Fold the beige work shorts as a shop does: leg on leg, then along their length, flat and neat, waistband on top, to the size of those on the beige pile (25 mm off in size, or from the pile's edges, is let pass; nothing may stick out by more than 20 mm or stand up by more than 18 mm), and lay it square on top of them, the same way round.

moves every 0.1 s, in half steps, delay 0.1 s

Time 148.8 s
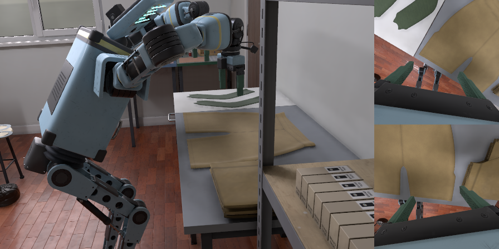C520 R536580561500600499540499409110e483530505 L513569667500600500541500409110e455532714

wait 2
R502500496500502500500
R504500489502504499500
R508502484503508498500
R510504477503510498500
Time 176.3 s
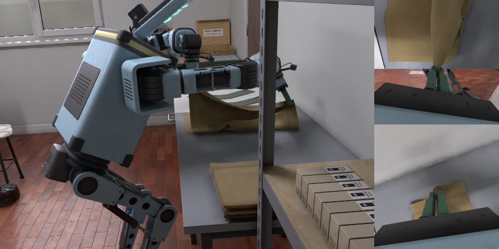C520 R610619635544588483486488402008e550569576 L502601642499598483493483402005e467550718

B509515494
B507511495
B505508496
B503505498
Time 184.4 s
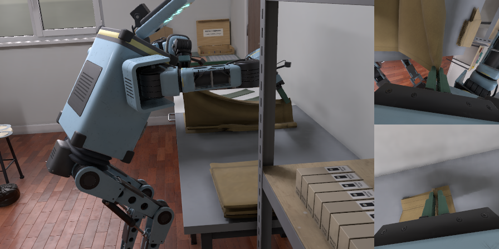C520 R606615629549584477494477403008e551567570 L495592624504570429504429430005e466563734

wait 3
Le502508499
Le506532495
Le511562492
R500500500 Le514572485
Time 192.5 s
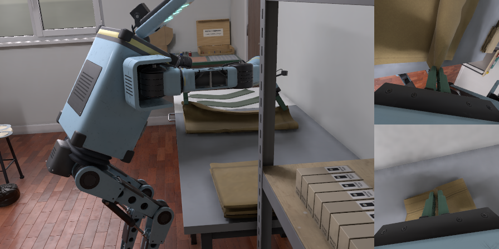C520 R605627639547581464487466407008e548573589 L493620653504578438505438422005e445615733

R500514510497500500500 L498534527504500499500
R500514510 L498534524
R500514510 L499530521503500500500
R500514507499502498500 L497530520
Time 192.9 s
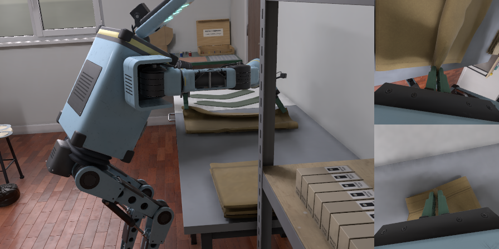C520 R605630641547580462486465407008e546575593 L493627659504580440505440420005e438617736

R500512507497502500500 L499528518
R500510507 L499526518503500500500
R500508507 L498522514
R500508503 L498518511
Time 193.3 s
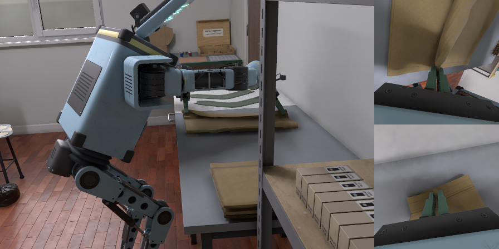C520 R605633642546580461486463408008e544577596 L493633663504581441505441419005e434618737

L499510506
hold
L500500500
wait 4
R500500503 L500500503
R499500506 L499500508
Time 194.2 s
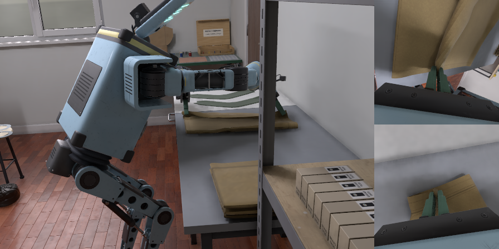C520 R605634643547579461486463408008e544577597 L493635664504581441505441419005e432618737

R499502508 L497500512
R499500508 L497500512
R498500507 L498500511
R499500506 L500500510
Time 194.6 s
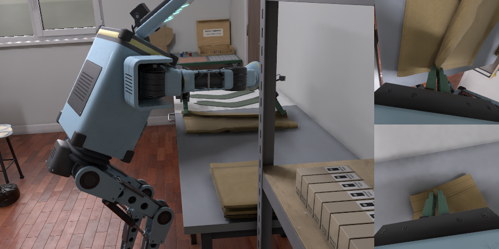C520 R605634644546580461486463408008e543578599 L492635666504581441505441419005e431618738

hold
L500500503
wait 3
L500500503
R500500503 L500500507
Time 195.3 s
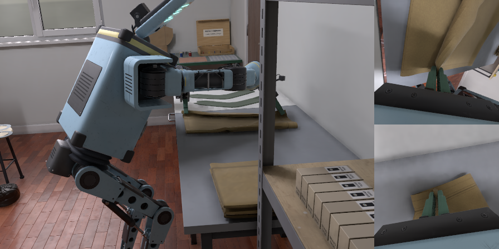C520 R605634645546580461486463408008e543578600 L492635667504581441505441419005e430618739

R501500504 L500500513
R499500506 L500498513
R501500504 L498498511
R501500504 L499500508
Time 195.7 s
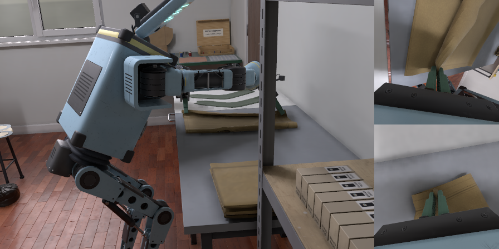C520 R605634646546580461486463408008e542578600 L492634669504581441505441419005e429617739

L499500506
hold
hold
hold
